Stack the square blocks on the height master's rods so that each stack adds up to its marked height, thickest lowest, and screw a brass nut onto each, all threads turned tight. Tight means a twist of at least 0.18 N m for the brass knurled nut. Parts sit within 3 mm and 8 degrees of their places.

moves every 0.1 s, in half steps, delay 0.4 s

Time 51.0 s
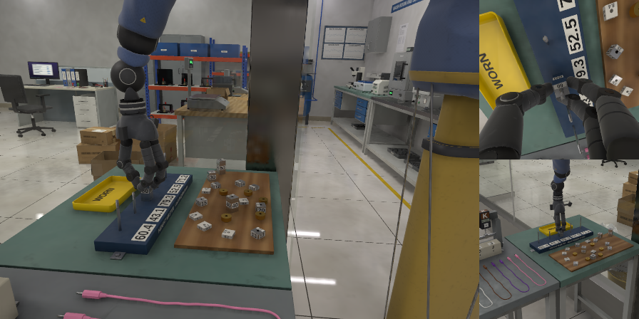C518 R439573429507600498590492458013t500479676i515522679m485506676e494404383

Rm500504501
R502490500
R502478500
R504462500500500502500
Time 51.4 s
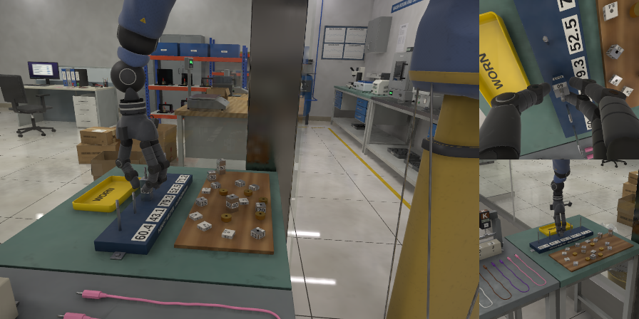C518 R439573429507600498590492458029t500473676i515527678m485523677e494404383

R504444502
R505442506500498502500
R513458515502496502500
R527476532502492504500
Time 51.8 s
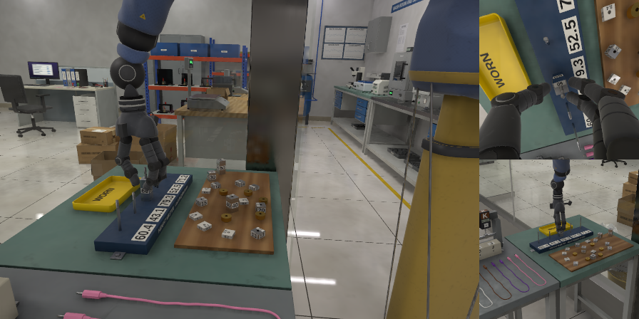C518 R439570429507600498591493458030t500473676i515526678m485525678e495403382

R543484556500484504500
R558492577500478502500
R568496592500474502500
R574498599500472504500
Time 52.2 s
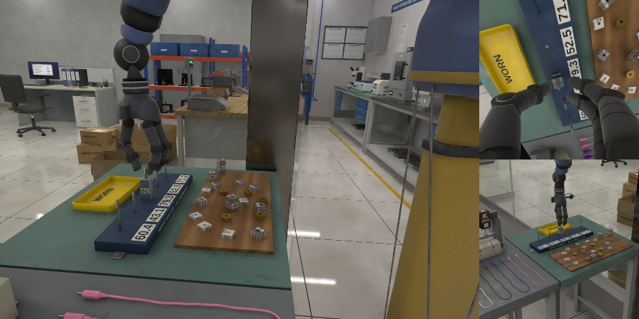C518 R442560432504600499592495461030t500473676i515526678m485525678e497395378

R576500601500472504500
R576504601502472502500
R574504601502472502500
R576506599500472502500
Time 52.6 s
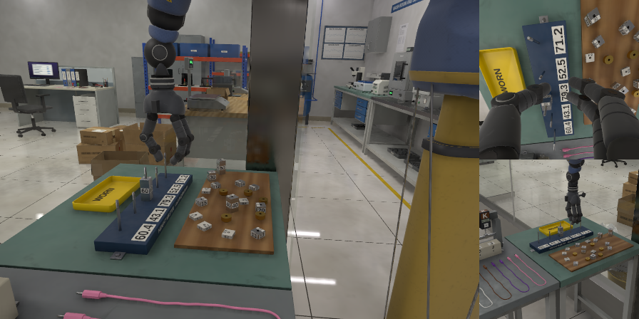C518 R455559450502600499598498479030t500473676i515526678m485525678e496398380

R574510597500472500500
R569512590500474500500
R560514577500478500500
R547512560500484500500
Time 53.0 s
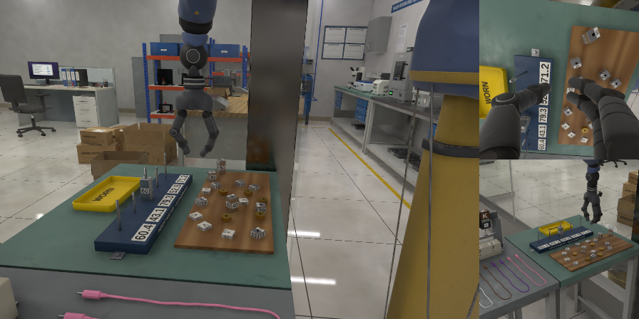C518 R469560469500600500600500497030t500473676i515526678m485525678e494406383

R529512537500490500500
R515508515500494500500
R508502503
hold
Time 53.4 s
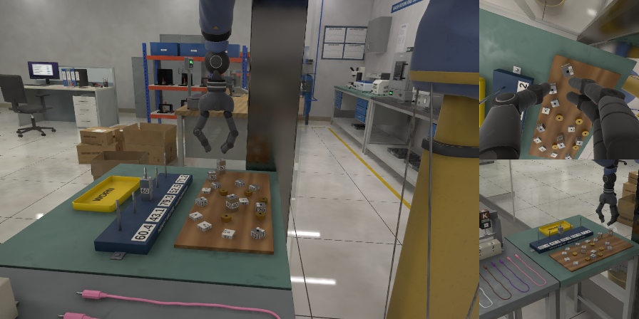C518 R483563487500600500599500516030t500473676i515526678m485525678e491421392

R502496498
hold
hold
hold
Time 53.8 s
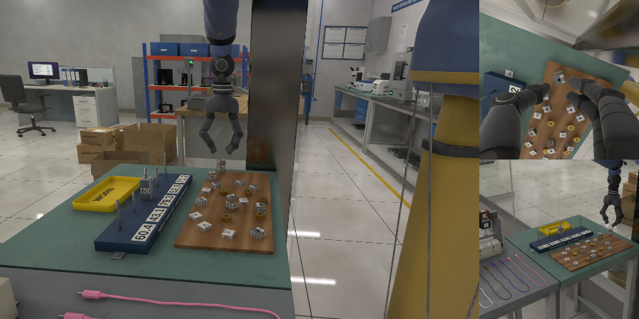C518 R486565491500600500598500519030t500473676i515526678m485525678e491426396

R502498498
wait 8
R502506498500502500500
R502518496500504500500
R502534496
R502542498
R504538500
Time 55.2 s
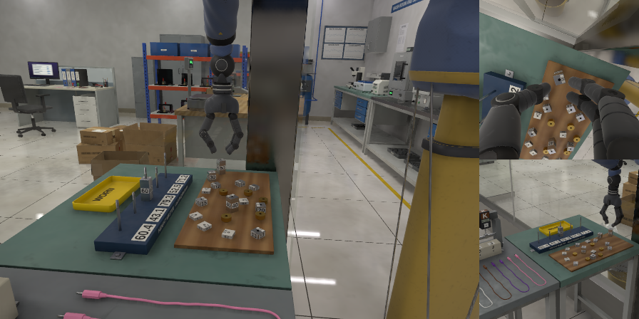C518 R485565491500600500598500519030t500473676i515526678m485525678e491426396

R504526500
R502516498
R502510498t500503500i500496500m500496500
Rt500504500i500495500
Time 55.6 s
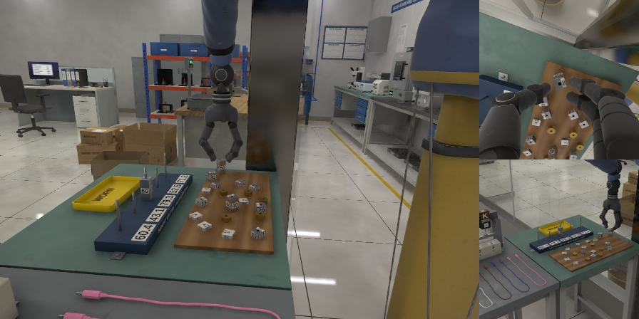C518 R485573490500600500598500517030t500473676i515526678m485525678e491429398

Ri500495500m500495500
Rt500504500i500495500m500495500
Rt500504500i500495500m500495500
Rt500504500i500499500m500495500
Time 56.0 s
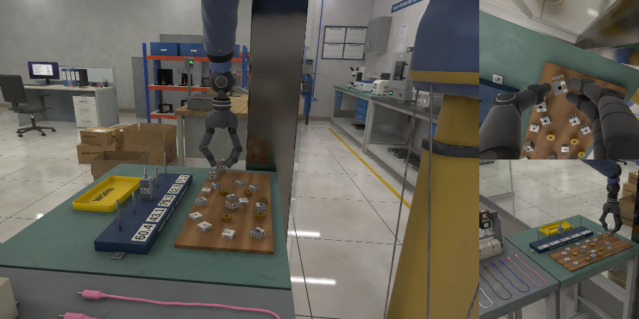C518 R485577490500600500598500517027t500475676i515524678m485524678e491432399

Rt500499500m500495500
Rm500495500
Rm500495500
Rm500495500
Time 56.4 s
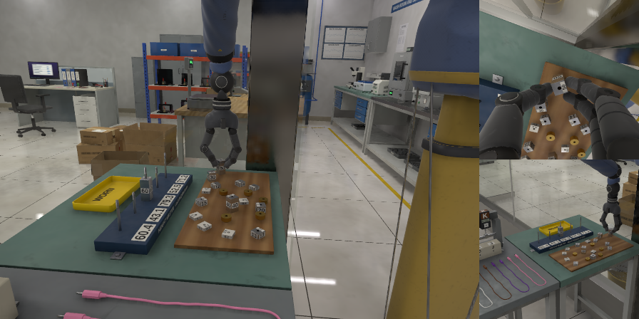C518 R485577490500600500598500517018t500479676i515520679m485518678e491432399

Rm500495500
Rm500495500
Rt500505498i500495498m500497498
Rt500511497i500490497m500494497
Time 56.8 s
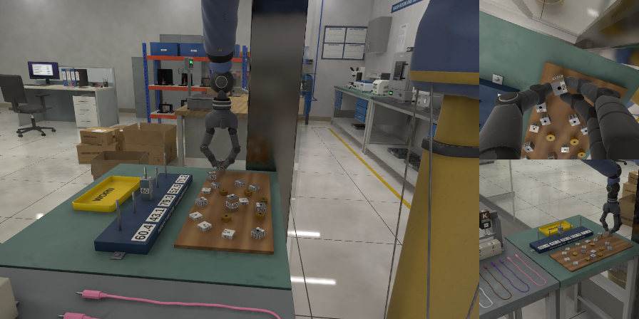C518 R485577490500600500598500517017t500477676i515521678m485512678e491432399

Rt500515495i500487496m500492496
hold
Ri500486495
Ri500484495
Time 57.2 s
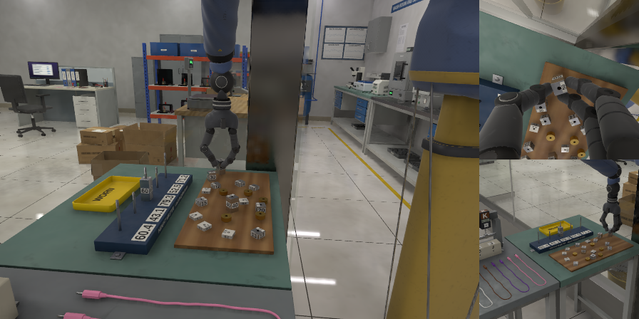C518 R485577490500600500598500517012t500479676i515520678m485507677e491432399

Rt500507498i500488496m500499500
R502496500
R502486500
R500472498500502500500t500508497
R487452491502508500500t500509497i500487496
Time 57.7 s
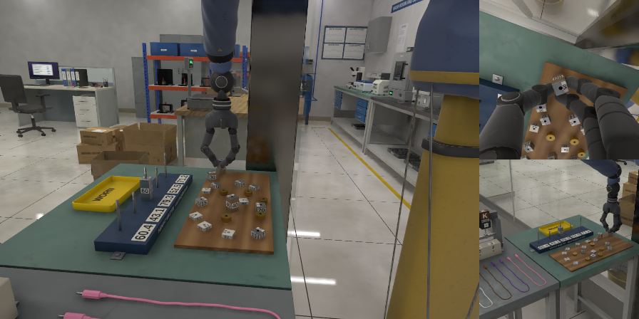C518 R485577490500600500598500517007t500482675i515520678m485503675e491432399

R469434481500514500500
R447426467500522500500t500511496i500486495m500497499
R427428456500528500500t500512495i500484494m500496498
R414434449500532500500
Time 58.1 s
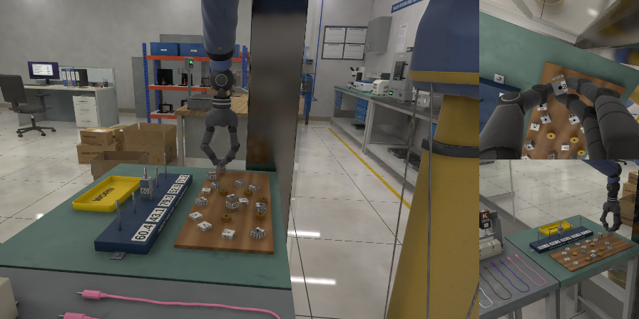C518 R485575490500600500599500517008t500481676i515520678m485503676e491430398

R410442446500536500500t500513495i500483494m500496498
R408448446500538500500
R410454448500536500500
R421464455500532502500
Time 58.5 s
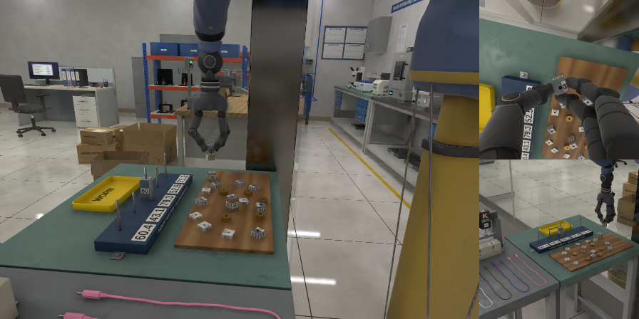C518 R474561484500600500600500501007t500482676i515520679m485503676e492419391

R435474462500526502500
R456488474498518502500
R475496484498510502500
R493500493
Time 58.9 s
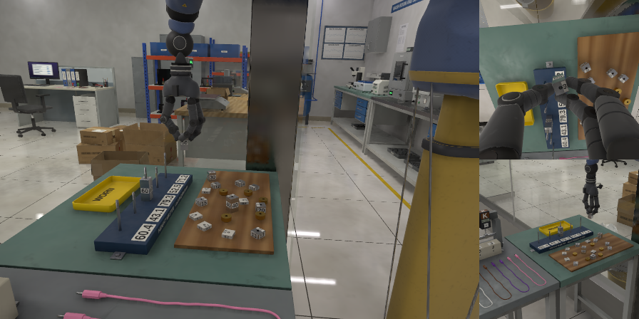C518 R454550473501600500597499474007t500482676i515520679m485503675e493410386

R500498498
hold
hold
hold
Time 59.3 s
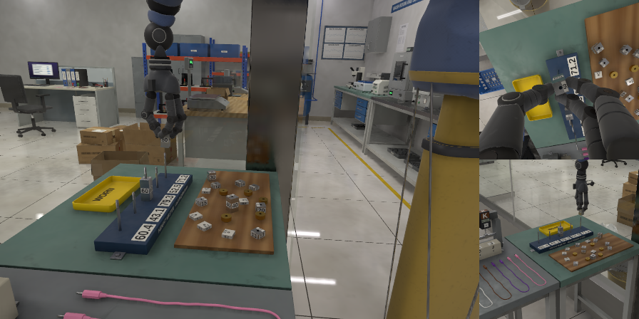C518 R443548467500600500592500461007t500482676i515520679m485503675e494408385

hold
R504496502
hold
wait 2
R500508498503504492500t500512495i500482493m500497499
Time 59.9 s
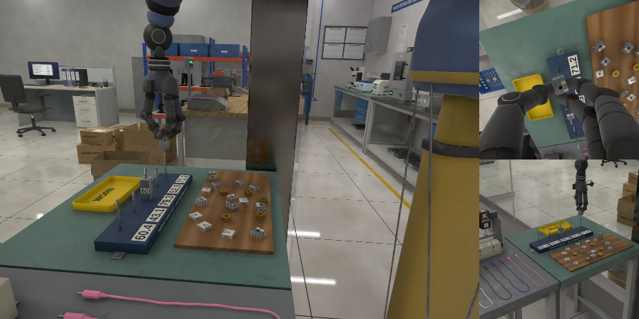C518 R443548467500600500592500461007t500482676i515520679m485503675e493408385

R496516498505506486500
R496512500503504490500
R500502500
hold
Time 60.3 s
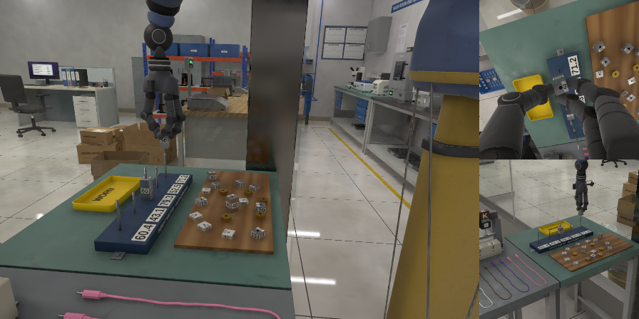C518 R443548467500600500592500460007t500482676i515520679m485503675e493408385

hold
hold
hold
hold
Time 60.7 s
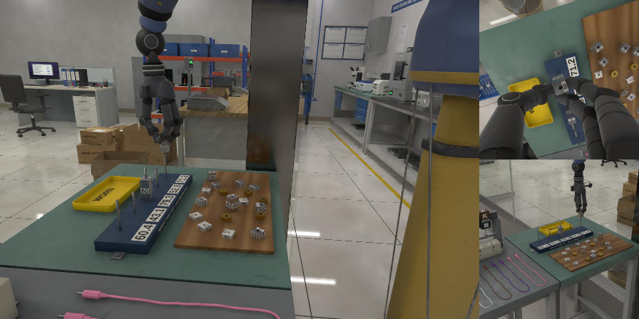C518 R442551467507600501590495458007t500482676i515520679m485503676e493411387

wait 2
R502496500
R502498500
R502500500
R500502500
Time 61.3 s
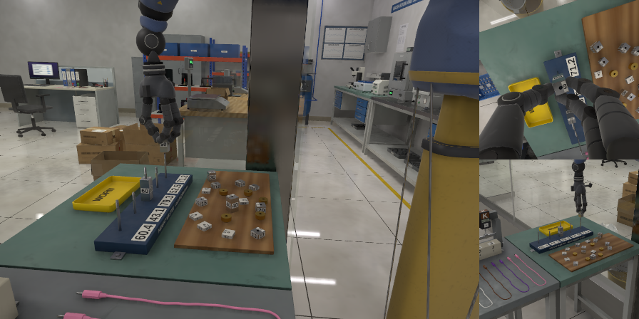C518 R442551467506600501591495458007t500482676i515520679m485503676e493411387

R500502500
R502502500
R504502500
R504502498
R504500498
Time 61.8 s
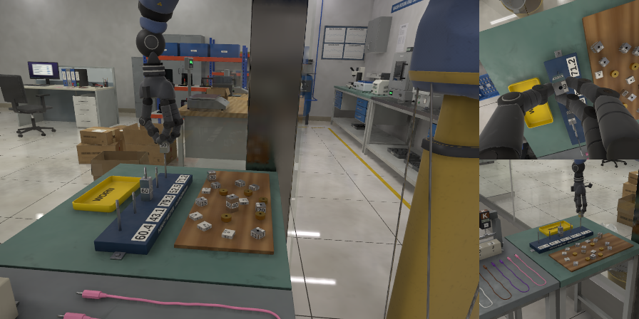C518 R442552467506600501591495458007t500482676i515520679m485503676e493412387

R502498500
hold
hold
R504508500
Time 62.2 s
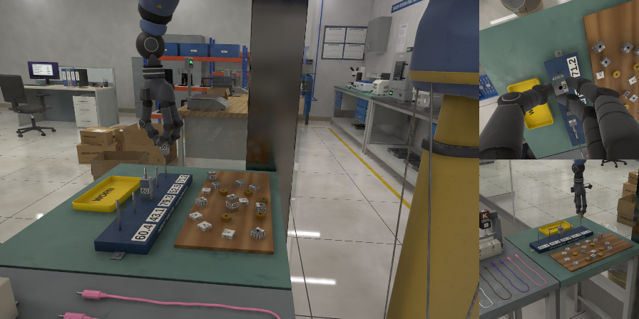C518 R442553467506600501591495458007t500482676i515520679m485503676e493412387

R504522500
R502536500i500481492m500498499
R502544500
R502552498
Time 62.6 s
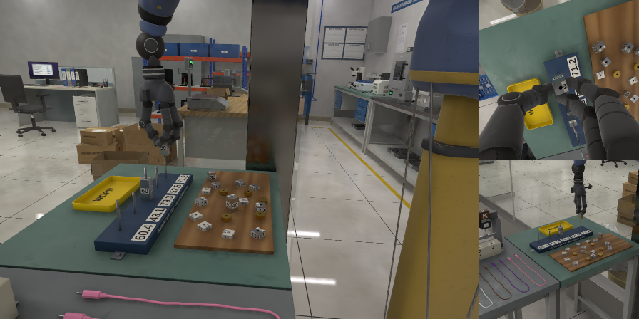C518 R442554467506600501591495458007t500482676i515520679m485503676e493413388

R502550498
R502542500t500511496i500482493
R502532500i500481493
R504520500i500482493
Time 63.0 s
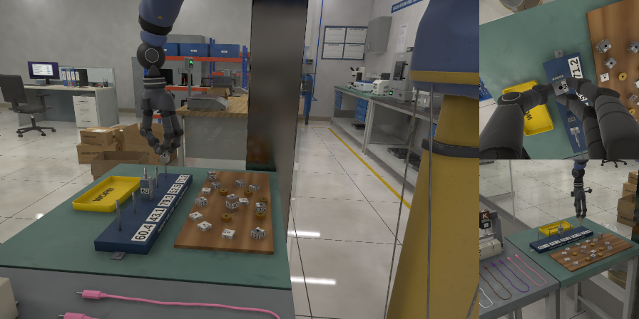C518 R442562468507600501591495458007t500482676i515520679m485502676e492417390

R502510500i500481493
hold
hold
R502498500t500508497i500485495m500499500
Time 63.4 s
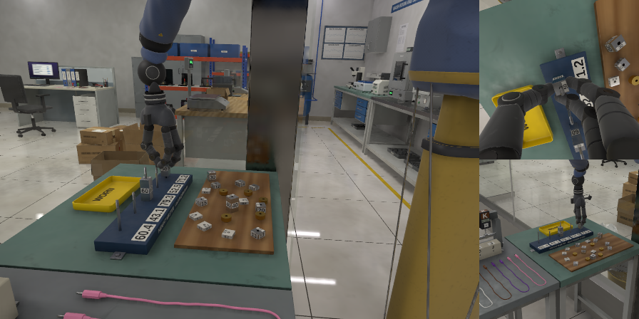C518 R442572468507600501591494458007t500482676i515520679m485502676e491422393

Rt500503499i500495498
Rt500499500i500501500m500501500
Rt500498500i500502500m500502500
Rt500497500i500503500m500504500
R504498500t500496500i500503500m500505500
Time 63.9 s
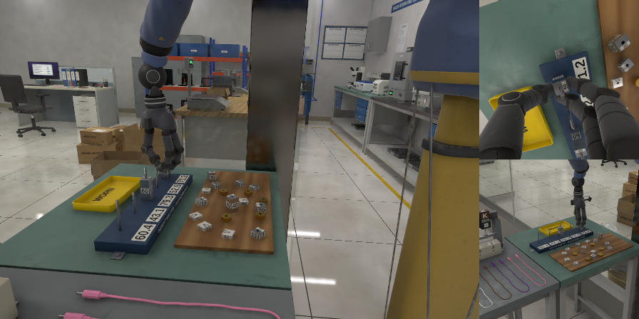C518 R442573468506600501591495458007t500482676i515520679m485502676e491423393

Rt500491500i500507499m500517501
Rt500494500i500504499m500522501
Ri500500499m500519502
R502496498m500509502
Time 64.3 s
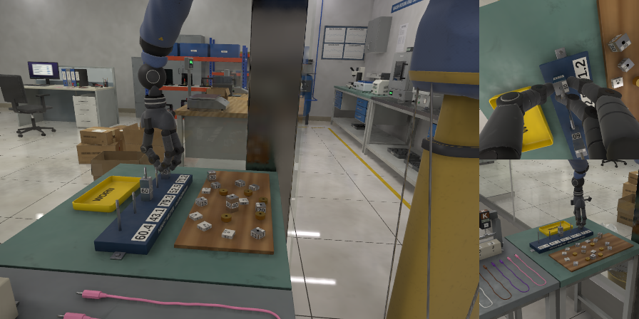C518 R442574468506600501591495458011t500480676i515523679m485504676e491423393

R502494498m500502501
R502484498
R502470500t500500501m500499500
R502448500500502502500
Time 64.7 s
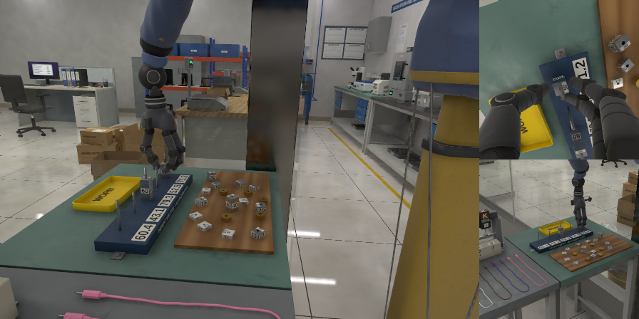C518 R442574468506600501591495458031t500473676i515528678m485524677e491423393

R504434498
R508438495500498502500
R513454491500496502500
R528472478498490502500
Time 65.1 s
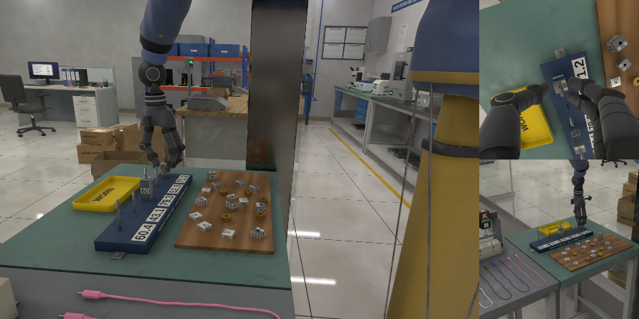C518 R442571468506600501591495458031t500473676i515526678m485526678e491422392

R547486464498484502500
R569496446500476502500
R586500433500470502500
R595502426500466502500
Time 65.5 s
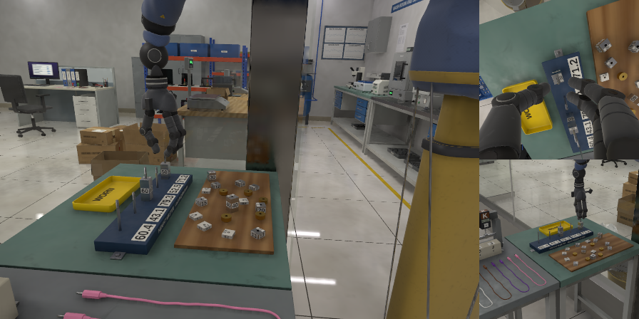C518 R443559467504600501591497458031t500473677i515526678m485526678e492414388

R597506424500466502500
R597510422500466502500
R597514424498466500500
R595516426500466498500
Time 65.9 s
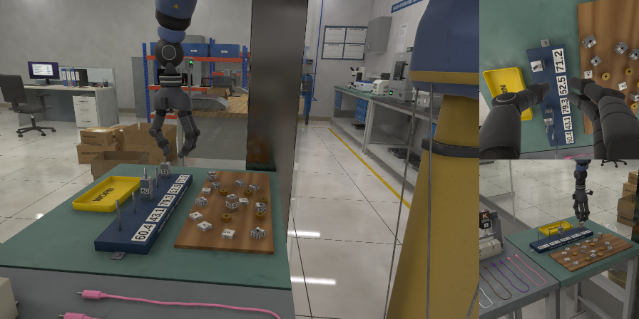C518 R459558454502600501597499478031t500473677i515526678m485526678e497398377

R590518427500466498500e515482469
R582518437500472500500
R568518450500478500500
R545516466498484498500
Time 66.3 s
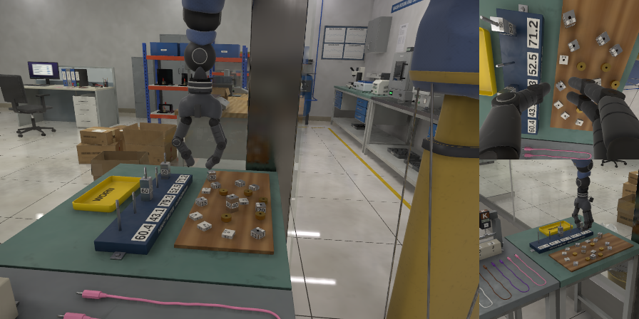C518 R477561439500600500600500500031t500473677i515526678m485526678e500390371

R526514482498490498500
R510508495
hold
hold
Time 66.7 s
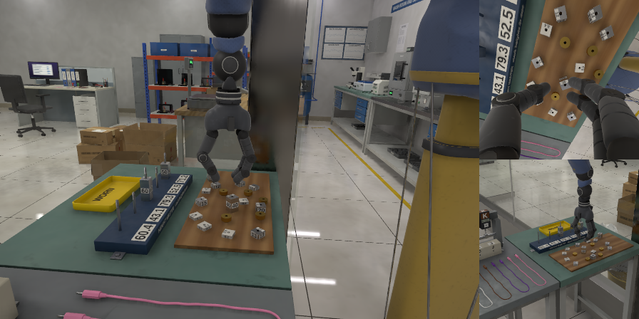C518 R494565425499600501598501522031t500473677i515526678m485526678e503386365

hold
hold
hold
R502498504
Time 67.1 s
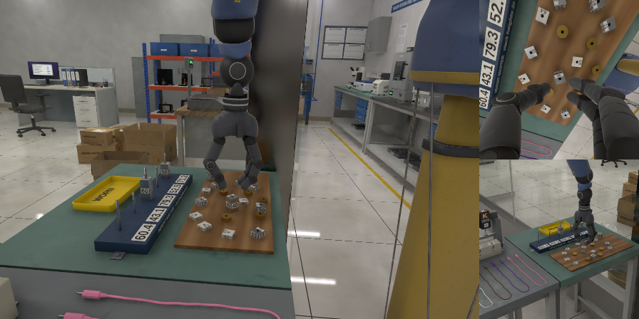C518 R497567422500600500597500526031t500473677i515526678m485526678e503387365

hold
hold
hold
hold
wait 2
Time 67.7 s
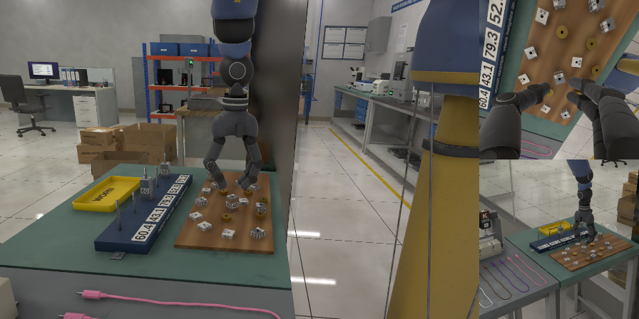C518 R497567423500600500597500526031t500473677i515526678m485526678e503387365

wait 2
R502506502
R502516504
R504530504
R502540502
R502534502
R502522502
R502512500
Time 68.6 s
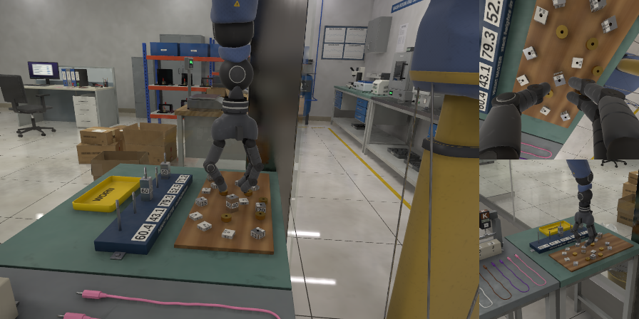C518 R497571423500600500597500526031t500473677i515526678m485526678e501390367

R502508500t500505500i500496500m500496500
R502504502t500506500i500495500m500495500
Rt500506500m500495500
R502498502t500506500i500495500m500495500
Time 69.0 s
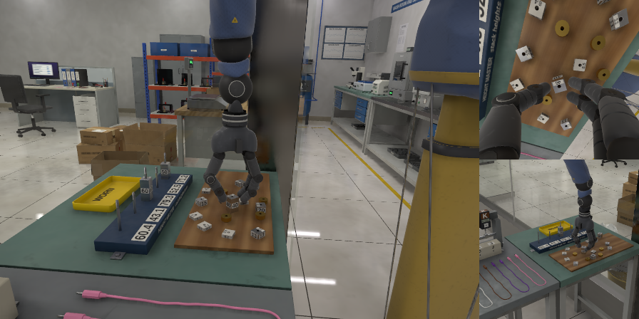C518 R497577423500600500597500526031t500473677i515526678m485526678e500394370

Rt500501499i500495500m500495500
Ri500500501m500495500
Ri500501500m500495500
Rm500495500
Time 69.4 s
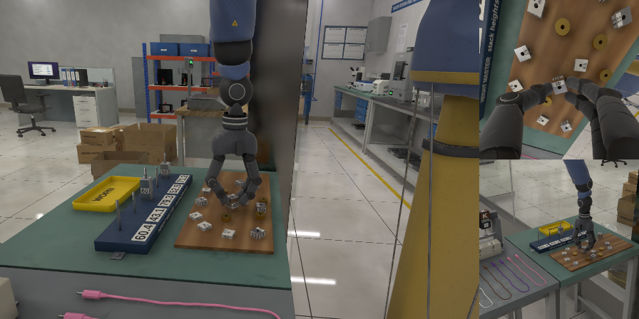C518 R497578423500600500597500526020t500478677i515521678m485521678e499395370

Rm500495500
Rt500499500m500495500
Rm500495500
Ri500499500m500498500
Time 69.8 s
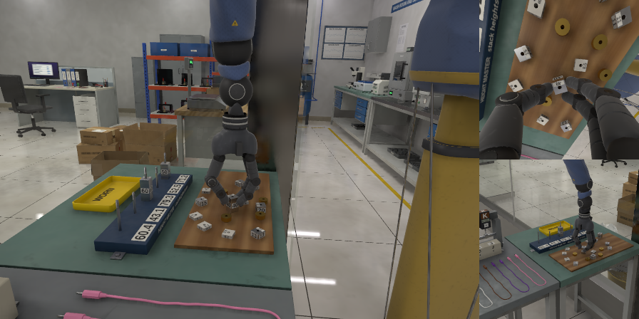C518 R497578423500600500597500526017t500478676i515521679m485514678e499395370

Rt500506498i500495498m500497498
Rt500511496i500490497m500494496
Rt500499500i500499500m500498500
Rt500502499i500496499m500498500
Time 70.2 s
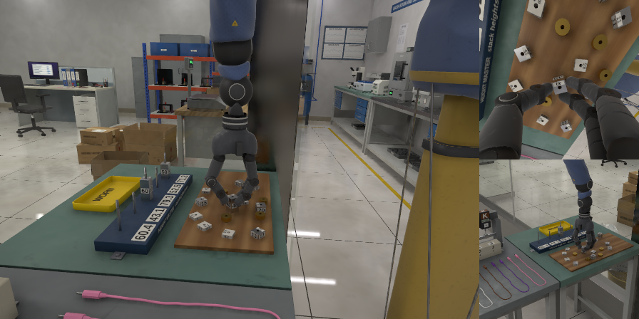C518 R497578423500600500597500526016t500477676i515521678m485509678e499395370

Rt500508498i500491497m500496499
Rt500514495i500488496m500493497
hold
Ri500487496m500494498
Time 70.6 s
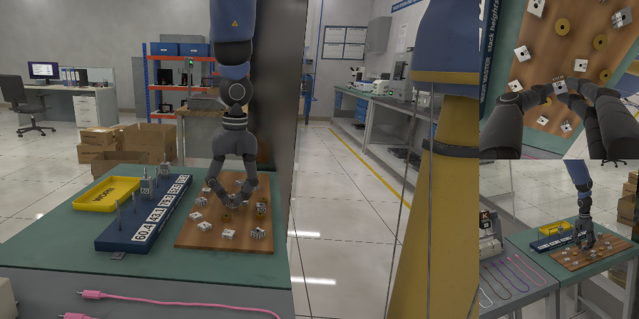C518 R497578423500600500597500526012t500479676i515520678m485507677e499395370

hold
hold
R502486502i500486495
R498472500
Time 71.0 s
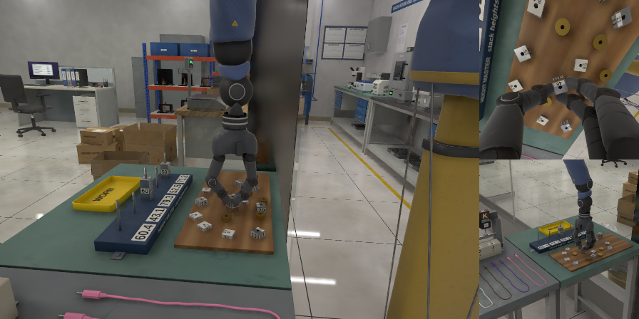C518 R497578423500600500597500526008t500481675i515520678m485504676e499395370

R481454488500506500500
R458442474500514500500
R433440460500522500500e522456474
R414446453500528500500e520462478
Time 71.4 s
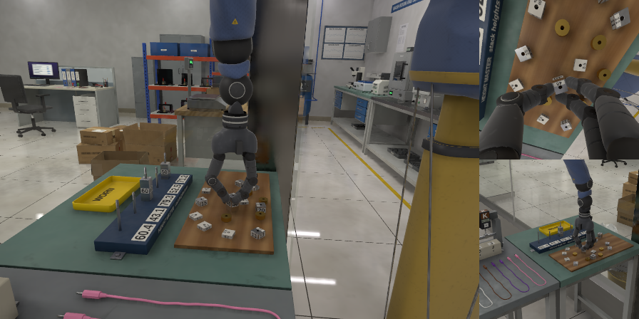C518 R497577423500600500597500526008t500481675i515520678m485503676e499394370

R402452448500532500500
R398456445500534500500
R398460445500534500500
R398462443500532502500
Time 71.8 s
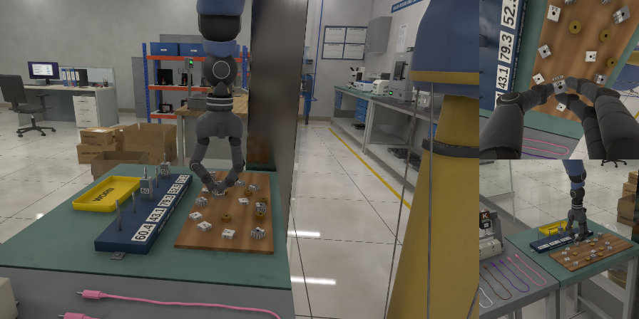C518 R485565417500600500599500514008t500481675i515520678m485503676e504385365

R396466443500532502500e495500512
R400470445498532502500e489512515
R412478452500530502500
R425486460500526502500
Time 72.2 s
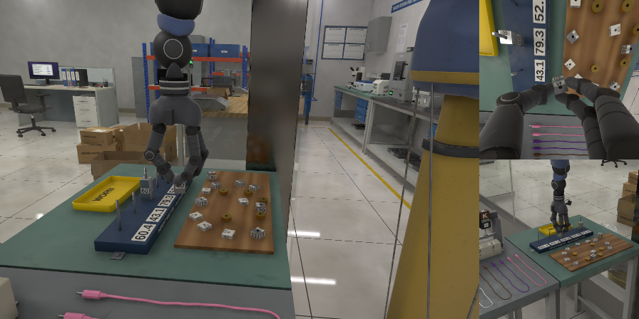C518 R463557405501600501599499488008t500481675i515520678m485503676e507377363

R450494472500516502500
R471500486500508502500
R490500495498504502500
R500498500
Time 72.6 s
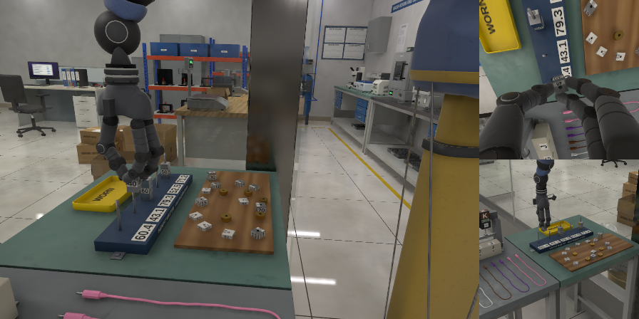C518 R442553393501600501594500466008t500481675i515520678m485503676e507376365

hold
hold
R500504504501500494500
R498510506499500488500
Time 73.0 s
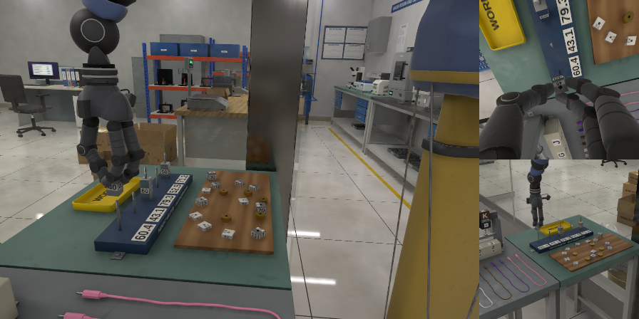C518 R436553390500600500592500460008t500481675i515520678m485503676e505377368

R498508506499500490500
hold
hold
hold
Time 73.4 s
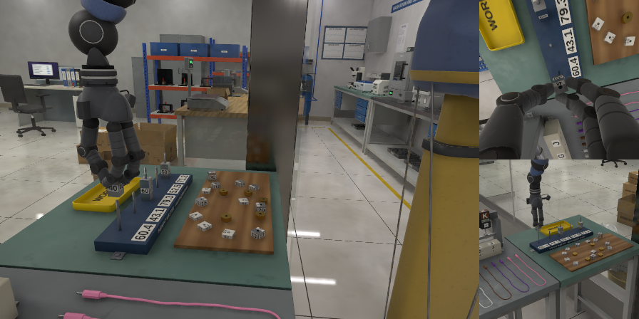C518 R436555390504600500592496460008t500481675i515520678m485503676e504380370

hold
Ri500485494m500497499
hold
hold
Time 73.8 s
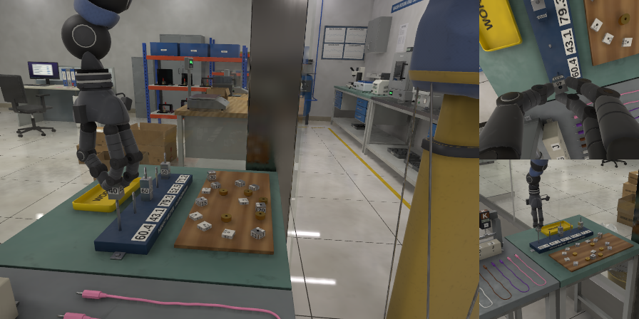C518 R436555390506600500592494460008t500481675i515520678m485503676e503381370

R502498500
R502500500
R502500500
R502500502
